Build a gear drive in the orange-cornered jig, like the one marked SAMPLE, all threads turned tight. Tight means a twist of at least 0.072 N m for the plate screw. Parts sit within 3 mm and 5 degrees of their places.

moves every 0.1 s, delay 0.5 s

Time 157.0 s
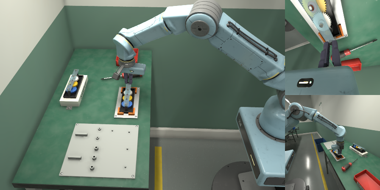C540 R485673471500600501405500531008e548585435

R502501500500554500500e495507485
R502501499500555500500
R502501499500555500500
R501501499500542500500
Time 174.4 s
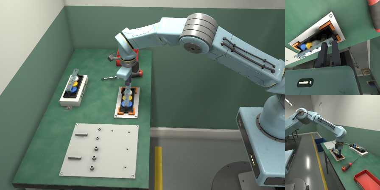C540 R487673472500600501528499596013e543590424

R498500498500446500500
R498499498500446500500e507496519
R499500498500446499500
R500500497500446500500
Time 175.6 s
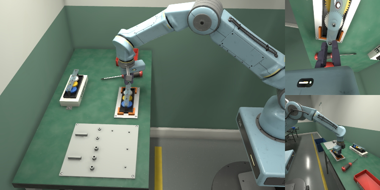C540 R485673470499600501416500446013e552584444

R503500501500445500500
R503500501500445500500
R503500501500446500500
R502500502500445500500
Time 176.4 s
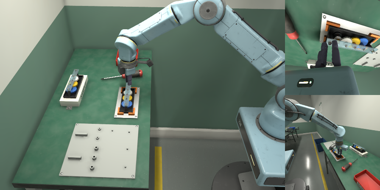C540 R487673470500600501552501415013e557583455

R499500503499448500500
R499500503500448500500e505512519
R498501501500447500500e508520527
R498501503500449500500e508526531
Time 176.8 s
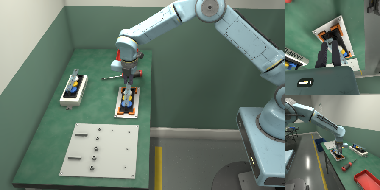C540 R487673471500600501598501481013e559585461

R498500502500464500500e505521522
R498499500500486500487
R499499498
hold
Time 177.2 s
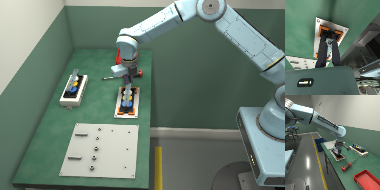C540 R487673472500600501582500557013e561589469

hold
hold
hold
R501501499500521500500e497487487
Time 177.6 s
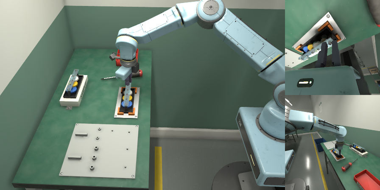C540 R486673472500600501544499590013e564597477

R501501499500542500500e494478476
R501501499500549500500e494482478
R501501499500550500500
R501501499500551500500
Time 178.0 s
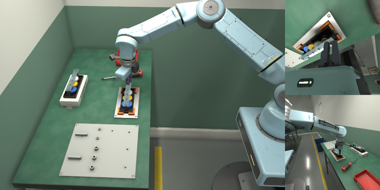C540 R486673472500600501544499590007e564596477

R501501498500551500500
R500501498500551500500
R500501498500552499500
R499501498500552499500
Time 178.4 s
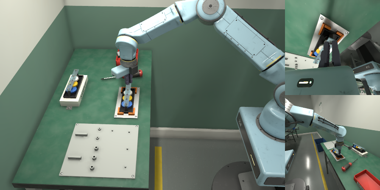C540 R487673472500600500582500558007e562590470

R499501498501553499500
R499501499501554499500
R498501499500555500500e495498489
R498501499500554500500
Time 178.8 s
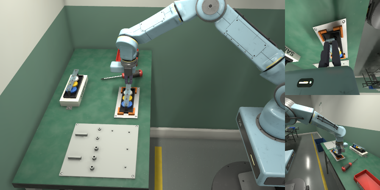C540 R487673471499600500596501474007e560586464

R498501499500554500500
R498501500500555499500
R498501500500556499500
R498501501500557500500
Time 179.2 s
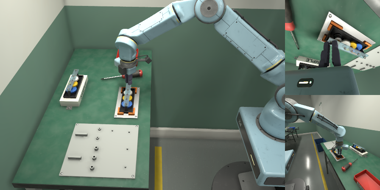C540 R487673470500600501556501417007e558584459

R498501501500556500500
R498501501500557500500
R499501502500557500500e494502488
R499501502500558500500
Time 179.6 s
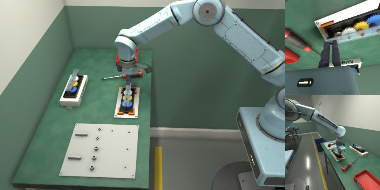C540 R486673470500600501466500406007e555583451

R500501502500558500500
R500501502500556500500
R500501501500539500500
R500501501500517500500
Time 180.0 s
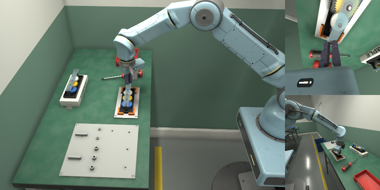C540 R485673471499600501411500455007e553583446

hold
hold
R500501500499505500500
R500501501499512500500
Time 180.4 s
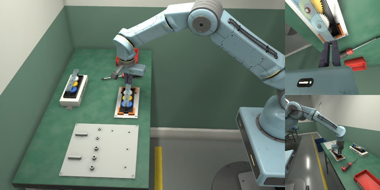C540 R485673472500600501408499540007e550584439

R500501501500514500500
R500501501500514500500
R500501500500515500500
R501501500500514500500
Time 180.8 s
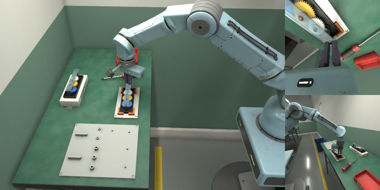C540 R485673472500600501416499554007e549585438

R501501500500511500500
R500501500500507500500
R500501500500505500500
R500501500500504500500
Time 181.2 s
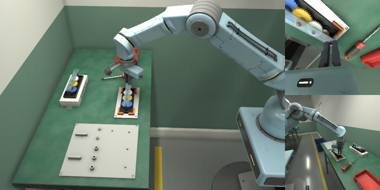C540 R485673472500600500428500569007e549585437

R500501500500505500500
R500501500500506500500
R500501500500509500500
R500501500500512500500
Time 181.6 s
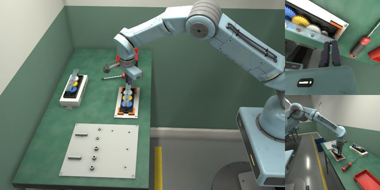C540 R485673472500600500441500581007e548585435

R500501500500510500500
R500501500500507500500
R500501500500506500500
R500501500500505500500
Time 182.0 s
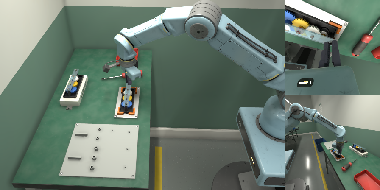C540 R486673472500600500448500585007e548585434

R500500500500499500500
hold
hold
hold
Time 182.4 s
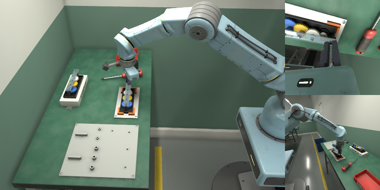C540 R486673472500600500461500592007e547586433

hold
R500500500500499500510
R500500500500500500506
R500500500500500500500
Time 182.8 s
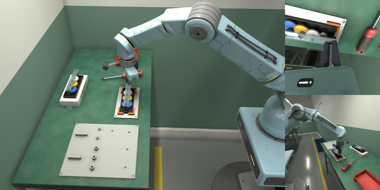C540 R486673472500600500462500593007e547586433

hold
hold
R500500501
R499499501
hold
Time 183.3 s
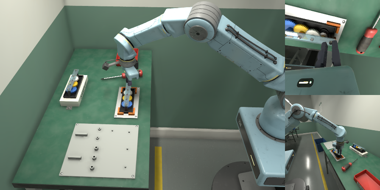C540 R486673472500600500462500592014e547586433

hold
R500500501
R501497502500500501500
R502494504499501502500
R505493512497502507500
R509495521495504513528
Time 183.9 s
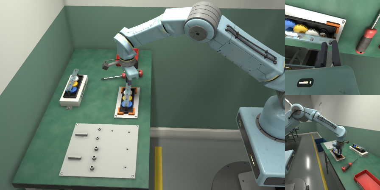C540 R485673472500600500462500592014e547586433

R513499530493505518500
R515505536492506521500
R516507539493507523500
R515506536494506522500e532494548
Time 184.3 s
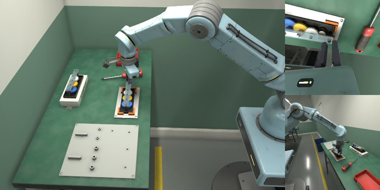C540 R486671474497600499462500593014e548585434

R515505535494506521500e529500544
R515506535494506521500e527505542
R514505533496506520500e527508541
R510503525498504515500
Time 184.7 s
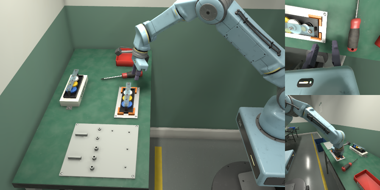C540 R492672488469595491470500595041e558578448

R507501516498502510500
R503500507499501505500
hold
hold
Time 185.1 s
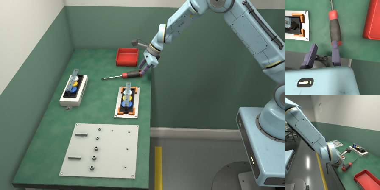C540 R499674503440579488479500598042e571577468

hold
R495502498
R490505497
R485511496
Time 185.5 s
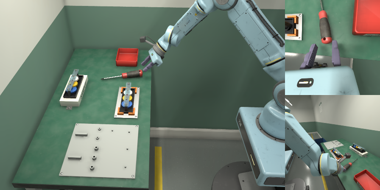C540 R501675509430571489483499598042e579580478

R484514496
R484515496
R485514497
R489511497
